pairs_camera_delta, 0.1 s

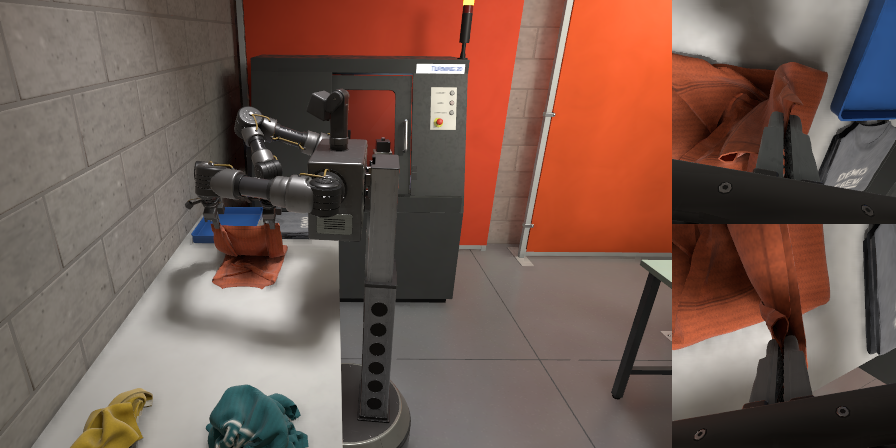R -263 6 1866, 0 69 73, 2 -73 69, 3. L -493 3 1869, 0 69 73, 1 -73 68, 4. Base. Camera 934, 1 -92 -39

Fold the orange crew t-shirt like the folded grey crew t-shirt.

R: position x=+3 y=-2 z=+4 rotation rx=+0.0 ry=+0.9 rz=+0.4 grip=-3 | L: position x=+3 y=-3 z=+7 rotation rx=+0.0 ry=+0.3 rz=+0.6 grip=-4 | base forward=+0 left=+0 turn_left=+0.3
